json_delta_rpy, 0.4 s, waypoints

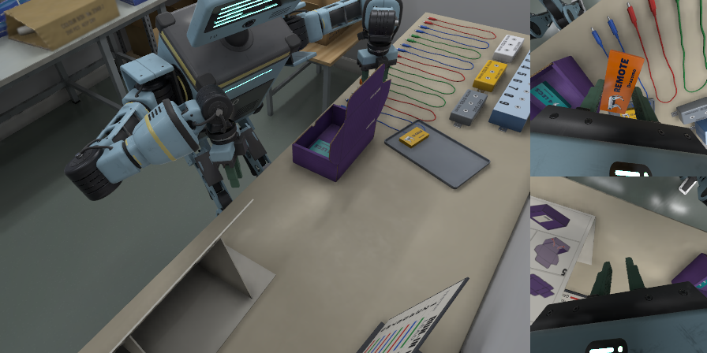R 429 -230 174, 19 1 -98, -70 71 -13, 26. L 344 368 130, 0 1 -100, 44 90 1, 50. Base. Camera 1066 -569 913, -58 39 -72, 61 79 -7

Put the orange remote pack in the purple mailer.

{"right": {"position": {"x": 0.1, "y": -0.1, "z": 0.0}, "rotation": {"roll": 0.1, "pitch": -0.5, "yaw": -0.5}}, "left": {"position": {"x": 10.8, "y": -100.0, "z": -0.4}, "rotation": {"roll": -0.5, "pitch": 0.0, "yaw": 29.5}, "grip": 0.36}, "base": {"forward": -0.4, "left": -0.1, "turn_left": 0.0}}
